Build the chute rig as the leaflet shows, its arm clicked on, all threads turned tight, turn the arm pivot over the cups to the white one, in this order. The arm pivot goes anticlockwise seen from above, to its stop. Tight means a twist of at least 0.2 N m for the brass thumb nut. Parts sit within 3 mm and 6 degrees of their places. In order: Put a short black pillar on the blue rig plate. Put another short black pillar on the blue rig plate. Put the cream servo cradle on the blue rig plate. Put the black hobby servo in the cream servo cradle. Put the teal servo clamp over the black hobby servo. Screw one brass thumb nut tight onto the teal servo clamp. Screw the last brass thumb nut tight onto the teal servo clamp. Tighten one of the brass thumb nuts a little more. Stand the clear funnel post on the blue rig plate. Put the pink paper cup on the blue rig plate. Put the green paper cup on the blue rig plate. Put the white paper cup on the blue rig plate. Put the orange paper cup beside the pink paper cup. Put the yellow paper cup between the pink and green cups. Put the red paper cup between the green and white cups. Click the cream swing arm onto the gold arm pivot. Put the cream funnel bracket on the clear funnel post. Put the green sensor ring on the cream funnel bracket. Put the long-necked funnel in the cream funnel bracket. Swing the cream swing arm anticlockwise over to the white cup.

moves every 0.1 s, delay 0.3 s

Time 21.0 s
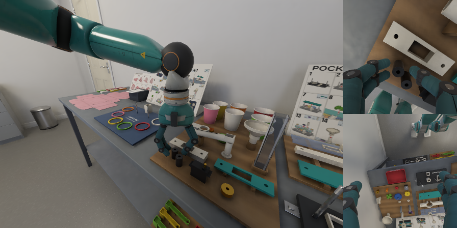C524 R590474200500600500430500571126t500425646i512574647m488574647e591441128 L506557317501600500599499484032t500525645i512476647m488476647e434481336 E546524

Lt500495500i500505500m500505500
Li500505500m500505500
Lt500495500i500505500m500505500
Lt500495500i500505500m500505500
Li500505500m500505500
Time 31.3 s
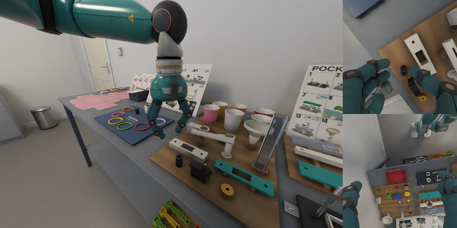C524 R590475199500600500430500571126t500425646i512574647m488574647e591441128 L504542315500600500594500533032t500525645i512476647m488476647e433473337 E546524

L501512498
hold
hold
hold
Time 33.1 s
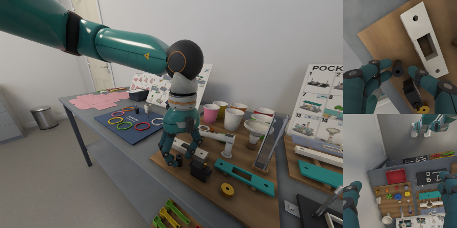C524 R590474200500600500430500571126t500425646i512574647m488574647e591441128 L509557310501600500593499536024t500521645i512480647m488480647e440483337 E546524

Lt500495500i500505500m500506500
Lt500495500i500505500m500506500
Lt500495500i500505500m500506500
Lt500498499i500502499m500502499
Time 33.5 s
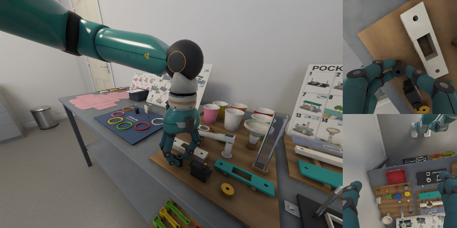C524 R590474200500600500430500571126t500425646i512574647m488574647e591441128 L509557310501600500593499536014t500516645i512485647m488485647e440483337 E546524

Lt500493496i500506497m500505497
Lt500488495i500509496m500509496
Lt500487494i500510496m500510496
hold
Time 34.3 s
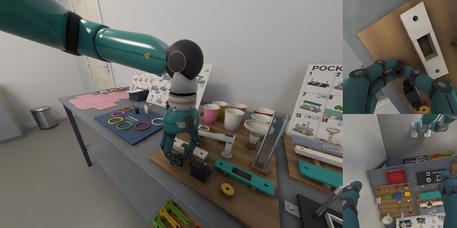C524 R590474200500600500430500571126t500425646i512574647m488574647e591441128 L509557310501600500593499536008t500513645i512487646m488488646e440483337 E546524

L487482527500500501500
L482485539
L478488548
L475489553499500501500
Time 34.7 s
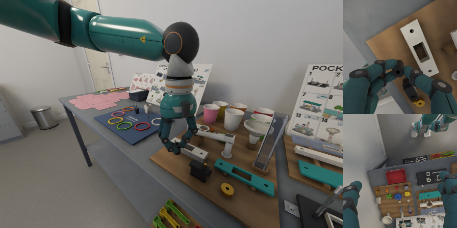C524 R590474200500600500430500571126t500425646i512574647m488574647e591441129 L505548317501600500593499536008t500513645i512487646m488488646e434476337 E546524

L474488555
L473488556
L473489556501500501500
L473489555e493490497
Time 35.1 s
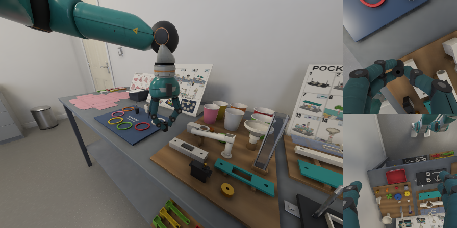C524 R590474200500600500430500571126t500425646i512574647m488574647e591441128 L495542340500600499593500536008t500513645i512487646m488488646e422469334 E546524

L474489555500500501500e497492498
L476488552
L477490547
L481494538500500501500
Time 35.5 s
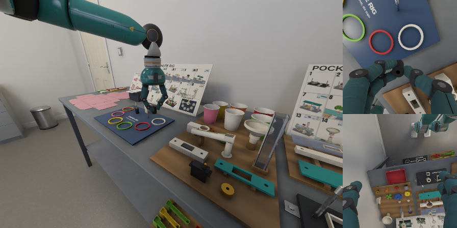C524 R590474199500600500430500571126t500425646i512574647m488574647e591441128 L484537365500600499593501536008t500513645i512487646m488488646e418464333 E546524

L487497528
L493506516
L497513507
L499511502
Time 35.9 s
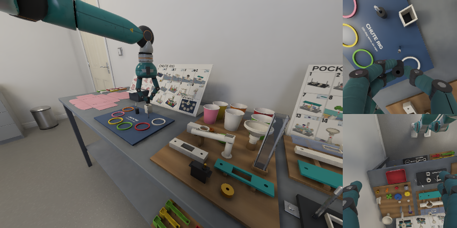C524 R590474200500600500430500571126t500425646i512574647m488574647e591441128 L475534382499600498593501536008t500513645i512487646m488488646e420466334 E546524

hold
hold
hold
hold
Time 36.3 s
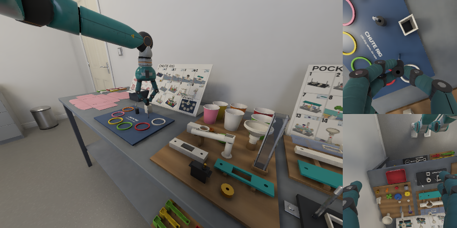C524 R590474200500600500430500571126t500425646i512574647m488574647e591441128 L475538384499600499593501536008t500513645i512487646m488488646e421468334 E546524

L500502500500500501500
L501504500499500502500
L501506499
L500506500
L499506500
L500505500
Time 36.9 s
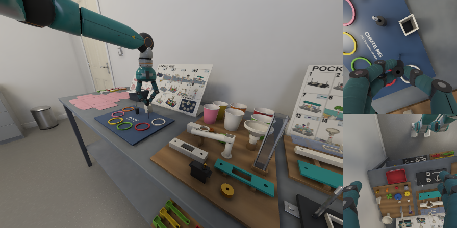C524 R590474200500600500430500571126t500425646i512574647m488574647e591441128 L475539384497600498593503536008t500513645i512487646m488488646e422469334 E546524

L500505500
L500506500
L500506500
L500505500
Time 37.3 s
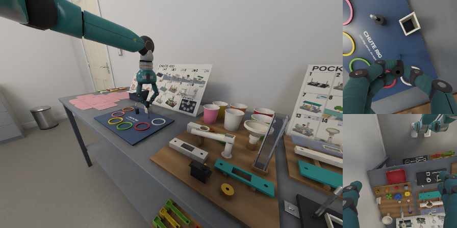C524 R590474200500600500430500571126t500425646i512574647m488574647e591441128 L475542384497600498593503536008t500513645i512487646m488488646e422470334 E546524

L500505500
L500506500
L500506500
L500505500
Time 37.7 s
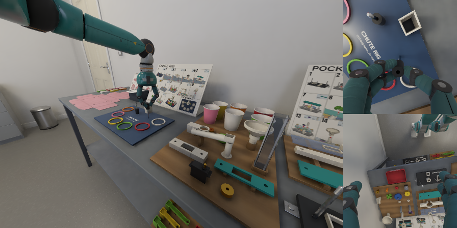C524 R590474200500600500430500571126t500425646i512574647m488574647e591441128 L475544384497600498593503536008t500513645i512487646m488488646e423471335 E546524

L500505500
L500505500
L500506500
L500506500
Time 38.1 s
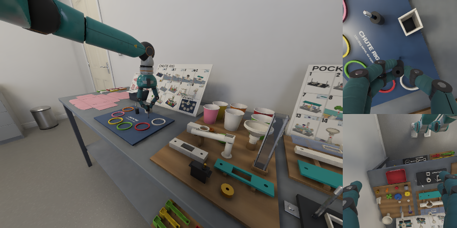C524 R590474200500600500430500571126t500425646i512574647m488574647e591441128 L475547384497600498593503536008t500513645i512487646m488488646e423472335 E546524

L500506500
L500505500
L500505500
L500505500
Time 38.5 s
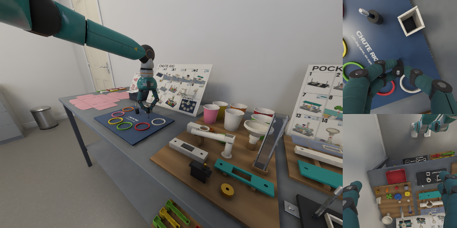C524 R590474200500600500430500571126t500425646i512574647m488574647e591441128 L475549384497600498593503536008t500513645i512487646m488488646e423473335 E546524

L500506500
L500506500
L500505500
L501505500
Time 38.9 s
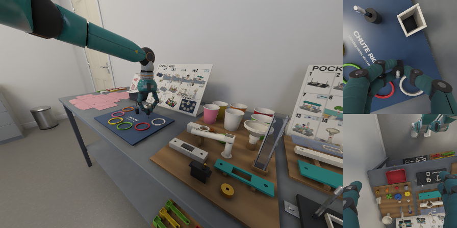C524 R590474200500600500430500571126t500425646i512574647m488574647e591441128 L475552384497600498593503536008t500513645i512487646m488488646e424474335 E546524

L501506500
L500506500
L500505500t500490496i500511496m500510496
L500505500
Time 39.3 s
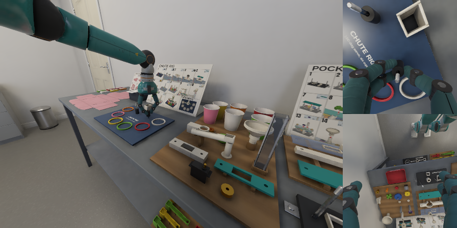C524 R590474199500600500430500571126t500425646i512574647m488574647e591441128 L475554384497600498593503536008t500513645i512487646m488488646e425475335 E546524

hold
hold
hold
Lt500495498i500505498m500505498
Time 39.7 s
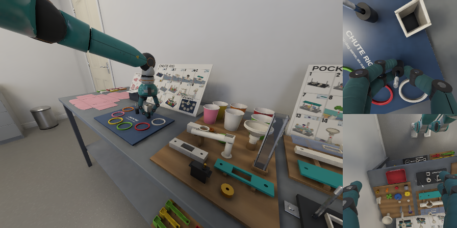C524 R590474199500600500430500571126t500425646i512574647m488574647e591441128 L475557384497600498593503536008t500513645i512487646m488488646e425476335 E546524

L500499500t500499500i500501500m500501500
L500498500t500502500i500498500m500498500
Lt500503500i500497500m500497500
Lt500504500i500496500m500496500
L500499500t500508500i500492500m500491500
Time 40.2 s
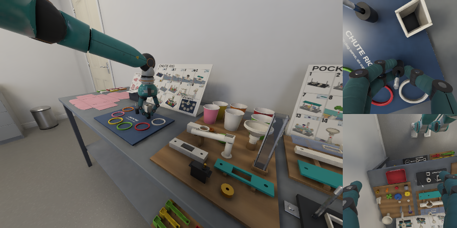C524 R590474200500600500430500571126t500425646i512574647m488574647e591441128 L475556384497600498593503536011t500515645i512486647m488487647e425476335 E546524

L500490500t500515500i500485500m500483500
L501480499m500486500
L505480492500498500500
L511486483500495499500
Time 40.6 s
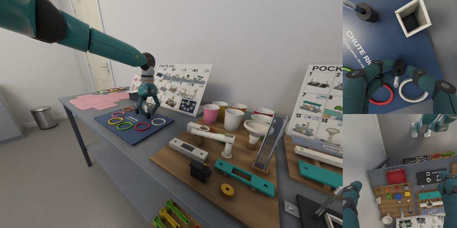C524 R590474200500600500430500571126t500425646i512574647m488574647e591441128 L475554384497600498593503536027t500523645i512479647m488479647e424475335 E546524

L518493472500492499500
L524497462500489499500
L528499455500487499500
L531499451500486499500
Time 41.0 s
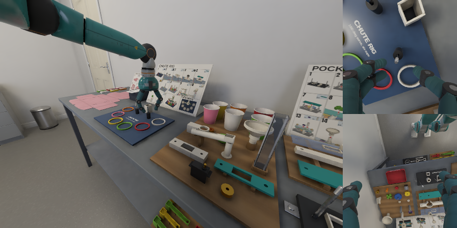C524 R590474200500600500430500571126t500425646i512574647m488574647e591441128 L480548376498600498591502542045t500531645i512470647m488470647e422471334 E546524

L532499449500486499500e509499503
L532498449500486499500
L532498450501486499500
L531498452500486499500
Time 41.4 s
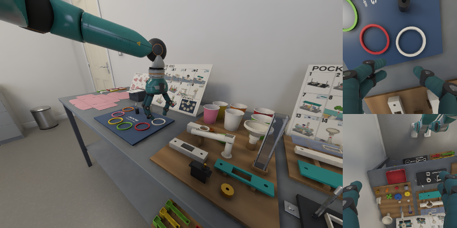C524 R590474200500600500430500571126t500425646i512574647m488574647e591441129 L492547355499600499580501560045t500531645i512469647m488470647e423471335 E546524

L526499458500488499500
L520501467500490499500
L512508480500494500500
L506514490500497500500
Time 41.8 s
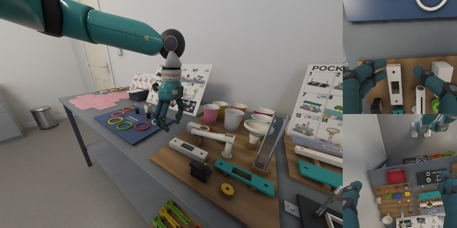C524 R590474200500600500430500571126t500425646i512574647m488574647e591441129 L505546334501600500567500575045t500531645i512469647m488470647e431474337 E546524

L502511496
hold
hold
L500509501
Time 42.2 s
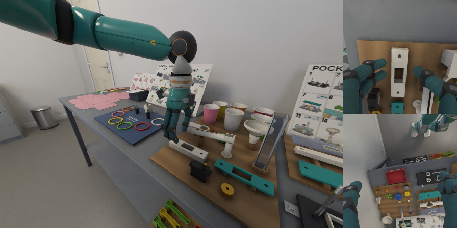C524 R590474200500600500430500571126t500425646i512574647m488574647e591441129 L509550328501600500562499579045t500531645i512469647m488470647e435477337 E546524

L500518501
L500519500
L500516501
L500509500
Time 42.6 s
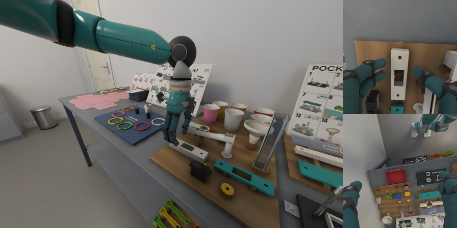C524 R590474200500600500430500571126t500425646i512574647m488574647e591441129 L509554328501600500562499579045t500531645i512469647m488470647e436480337 E546524

L500503499e501498500
hold
hold
L500501500499500500500t500496500i500504500m500505500
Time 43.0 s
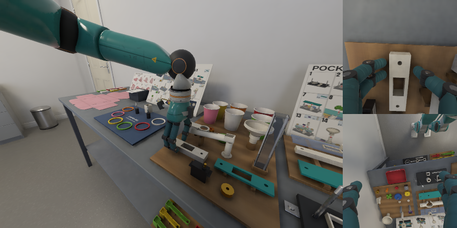C524 R590474199500600500430500571126t500425646i512574647m488574647e591441128 L509559328501600500562499579045t500531645i512469647m488470647e436481337 E546524

Li500505500
Lt500495500i500505500m500506500
Lt500495500i500505500m500506500
Lt500496500i500505500m500505500
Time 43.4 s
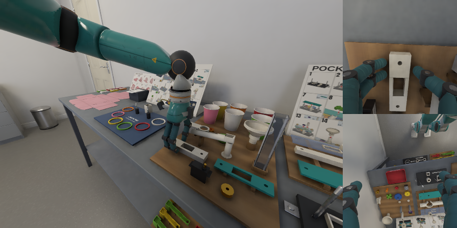C524 R590474200500600500430500571126t500425646i512574647m488574647e591441128 L509559328501600499562500579040t500529645i512472647m488473647e436481337 E546524

Lt500496500i500505500m500506500
Lt500501500i500505500m500501500
Lt500496499i500503499m500504499
Lt500488496i500508497m500509497
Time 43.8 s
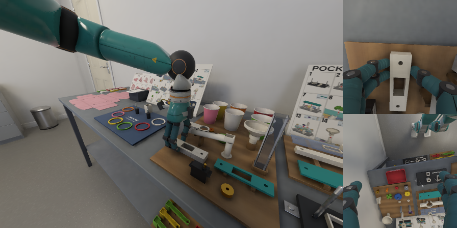C524 R590474200500600500430500571126t500425646i512574647m488574647e591441128 L509559328501600499562500579031t500525646i512477647m488477647e436481337 E546524

Lt500480493i500512496m500514495
Lt500480492i500513495m500515494
Lt500480493i500514496m500516495
Lt500481493i500514495
hold
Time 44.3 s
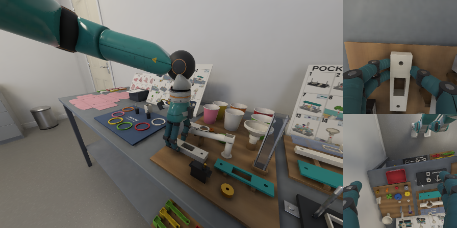C524 R590474200500600500430500571126t500425646i512574647m488574647e591441128 L509559328501600499562500579029t500524645i512478646m488478647e436481337 E546524

hold
L498491502
L494484505
L487485512
L479489518
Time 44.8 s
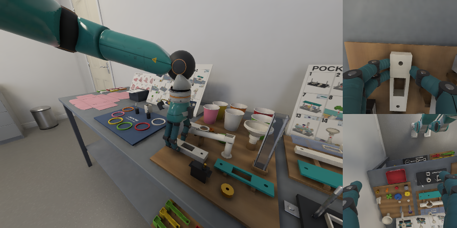C524 R590474200500600500430500571126t500425646i512574647m488574647e591441128 L509558329501600499562500579028t500524645i512478646m488478647e436480337 E546524

L471490526
L464489533
L460488537
L458488538500501500500
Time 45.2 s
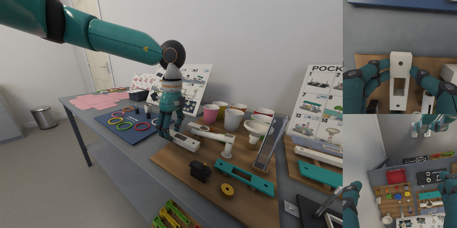C524 R590474200500600500430500571126t500425646i512574647m488574647e591441128 L500552337501600500562500579028t500524645i512478646m488478647e427474336 E546524

L457488538
L457487539
L459487541499500501500
L462487543
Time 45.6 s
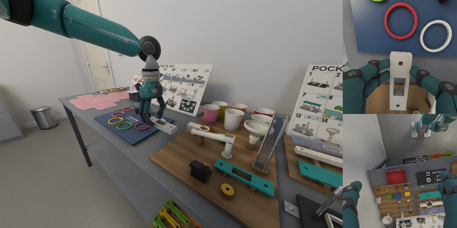C524 R590474200500600500430500571126t500425646i512574647m488574647e591441128 L482547353502600499563500578028t500524645i512478646m488478647e413466331 E546524

L469487547
L474487550
L481489549
L487491545e520508510
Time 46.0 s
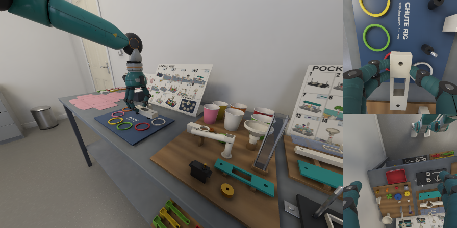C524 R590474200500600500430500571126t500425646i512574647m488574647e591441128 L465541373502600498562501578028t500524645i512478646m488478647e409462328 E546524

L491494536
L494498526501501501500
L496507515
L499513506
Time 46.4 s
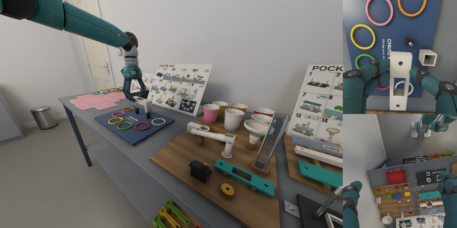C524 R590474200500600500430500571126t500425646i512574647m488574647e591441129 L459537392502600498563500578028t500524645i512478646m488478647e416466332 E546524

L500511501
hold
L500500500
hold
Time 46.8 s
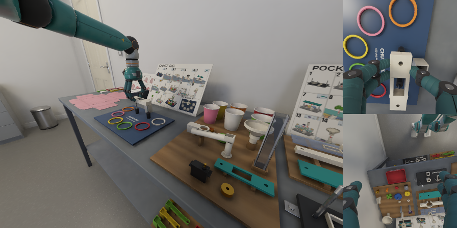C524 R590474200500600500430500571126t500425646i512574647m488574647e591441128 L458540396501600498563500577028t500524645i512478646m488478647e420469334 E546524

hold
L500502500499499499500
L500504500499499498500
L500505500499499498500
L500505500
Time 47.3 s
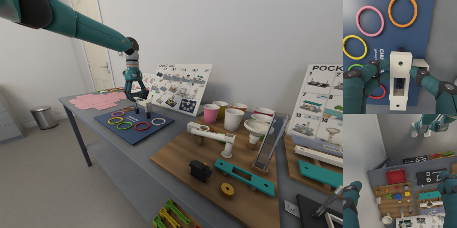C524 R590474200500600500430500571126t500425646i512574647m488574647e591441128 L458541396502600498563500578028t500524645i512478646m488478647e420469334 E546524

L500505500
L500505500
L500506500
L500506500
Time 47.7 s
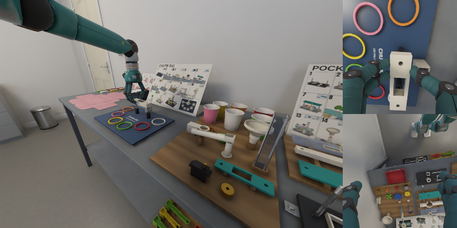C524 R590474200500600500430500571126t500425646i512574647m488574647e591441128 L458543396504600497562500578028t500524645i512478646m488478647e420470334 E546524

L500505500
L500505500
L500506500
L500506500
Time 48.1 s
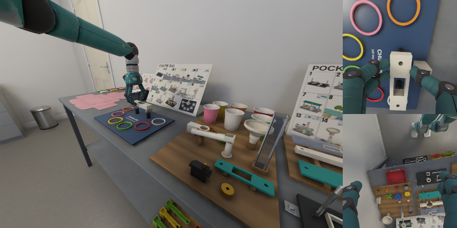C524 R590474200500600500430500571126t500425646i512574647m488574647e591441128 L458546396504600497562500578028t500524645i512478646m488478647e420471334 E546524

L500505500
L500505500
L500506500
L500506500
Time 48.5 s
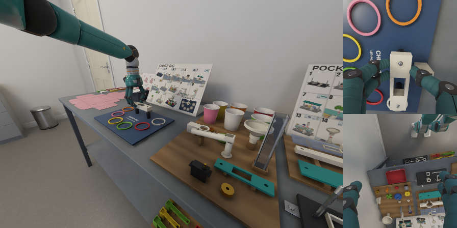C524 R590474200500600500430500571126t500425646i512574647m488574647e591441128 L458548396504600497562500578028t500524645i512478646m488478647e421473334 E546524

L500505500
L500504500
hold
hold
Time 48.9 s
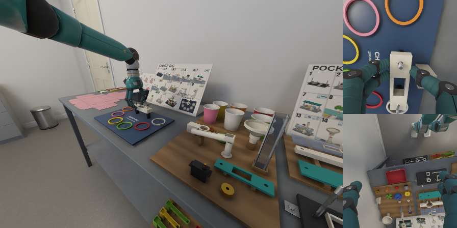C524 R590474200500600500430500571126t500425646i512574647m488574647e591441128 L458551396503600497562500578028t500524645i512478646m488478647e421474334 E546524

L500500500t500485495i500511497m500513496
L500499500t500494499i500504499m500505499
Lt500501500i500499500m500499500
L500497500t500502500i500498500m500498500
L501487500t500503500i500497500m500497500
L502476498500502500500t500504500i500496500m500496500
L506475491500509500500t500505500i500495500m500494500
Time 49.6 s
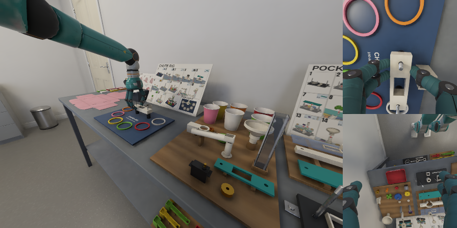C524 R590474200500600500430500571126t500425646i512574647m488574647e591441129 L458551396503600497562500578031t500525645i512477646m488477647e421474334 E546524

L511480482500516500500t500503500
L516488475499523501500i500497500
L520496471499528501500
L521500469500530500500
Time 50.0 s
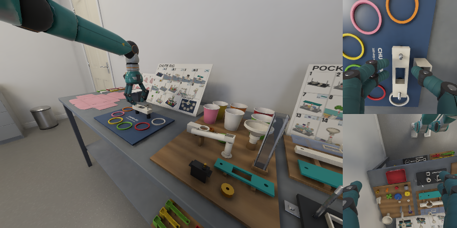C524 R590474199500600500430500571126t500425646i512574647m488574647e591441128 L460542394503600497569500572040t500530645i512473647m488472647e417468333 E546524

L521500469500530500500
L521500468499529500500
L521499468499529500500
L521499468500530500500
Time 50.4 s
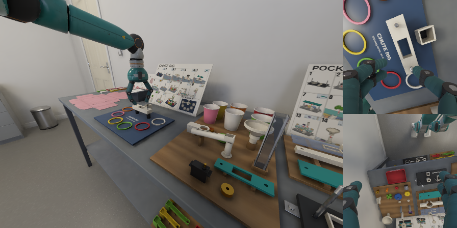C524 R590474200500600500430500571126t500425646i512574647m488574647e591441129 L468540381501600497593500537043t500530645i512471647m488470647e414465332 E546524

L521500468500530500500
L521500468499530500500
L521499469499530500500
L522499469500530499500
